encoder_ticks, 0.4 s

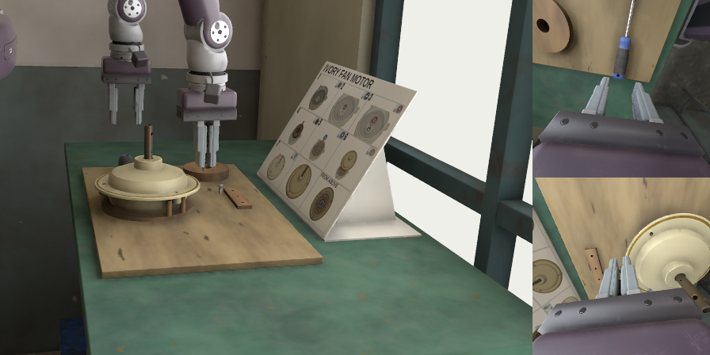R joints -22 60 0 97 0 22 -73, 463 -27 926, 1 1 -100, -100 -7 -1, 9. L joints 12 18 54 96 0 12 79, 353 252 945, -1 0 -100, -100 0 1, 40. Torso joints 836. Base. Camera 199 -1208 1238, 29 92 -27, 96 -29 6
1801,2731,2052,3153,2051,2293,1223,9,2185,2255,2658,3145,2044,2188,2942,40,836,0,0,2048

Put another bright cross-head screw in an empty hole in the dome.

1819,2640,2112,3302,2052,2183,932,0,2185,2256,2657,3144,2043,2189,2943,40,836,0,0,2048
